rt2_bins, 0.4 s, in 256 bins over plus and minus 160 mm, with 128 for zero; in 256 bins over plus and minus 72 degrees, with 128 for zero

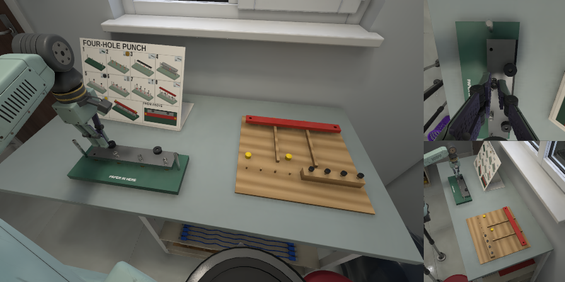R 424 490 114, 0 -1 -100, 96 29 0, 10. Base. Camera 228 35 504, 62 30 -73, 43 -90 0

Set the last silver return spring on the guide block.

0 113 161 106 128 128 128 239 128 128 128
